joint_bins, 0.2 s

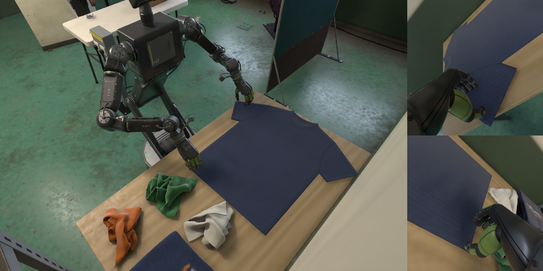R joints 48 44 -58 96 34 -66 49, 557 -229 845, 0 0 -100, 100 -1 0, 48, tips 15 15 124, 21 78 125, 4 78 125, -12 79 122, -28 81 109. L joints 9 39 -16 119 24 -79 29, 450 264 846, 0 1 -100, -100 1 0, 47, tips 15 -16 124, 21 -78 125, 4 -78 125, -12 -79 122, -28 -81 109. Torso joints 437. Base. Camera 1136 -645 1849, -50 43 -76, 69 72 -5

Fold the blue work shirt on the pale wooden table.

126 127 127 124 126 132 128 129 128 128 128 128 128 128 128 128 128 128 128 128 128 128 128 126 127 127 124 126 133 127 127 128 128 128 128 128 128 128 128 128 128 128 128 128 128 128 128 128 128 128
